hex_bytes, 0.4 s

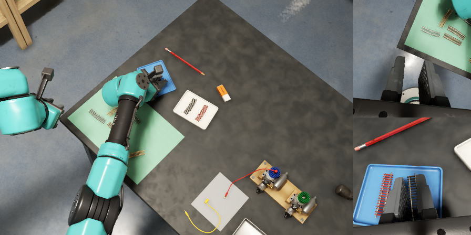R 36 1207 642, 66 55 50, 60 1 -80, 15. L -257 1023 451, 18 85 50, 88 8 -47, 23. Camera 1234, 7 92 39, 100 -8 0

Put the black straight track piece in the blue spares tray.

7E7805810800800800AEE800800800800800800C1F
